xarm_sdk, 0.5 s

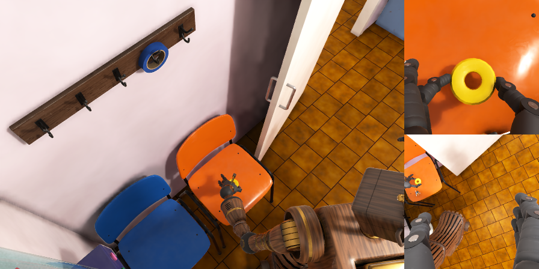R 422 -379 1178, 36 23 -91, 26 -96 -14, 126, tips 0 -75 145, 23 74 147, 0 74 147, -23 74 147. L 509 372 506, 46 -26 -85, -56 -83 -4, 65, tips 0 44 145, 23 -85 142, 0 -38 147, -23 -83 143. Camera -91 582 2423, 45 -3 -89, -12 -99 -3
right.set_servo_cartesian([421.8, -378.7, 1177.8, -171.3, -23.6, 11.5])
right.set_gripper_position(850)
right.move_thumb(0.0, -75.3, 145.1)
right.move_index(23.0, 73.6, 146.7)
right.move_middle(0.0, 73.6, 146.7)
right.move_ring(-23.0, 73.6, 146.7)
left.set_servo_cartesian([508.8, 371.6, 506.1, -177.0, -31.8, -35.7])
left.set_gripper_position(439)
left.move_thumb(0.0, 44.3, 144.8)
left.move_index(23.0, -85.1, 142.1)
left.move_middle(0.0, -38.4, 146.5)
left.move_ring(-23.0, -82.8, 142.7)

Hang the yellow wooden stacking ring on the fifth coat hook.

right.set_servo_cartesian([421.6, -378.9, 1178.0, -171.3, -23.6, 11.5])
left.set_servo_cartesian([542.3, 371.5, 623.1, -173.0, -34.5, -32.4])
left.set_gripper_position(338)
left.move_thumb(0.0, 33.4, 143.8)
left.move_index(23.0, -82.9, 143.3)
left.move_middle(0.0, -22.1, 144.4)
left.move_ring(-23.0, -77.7, 144.6)
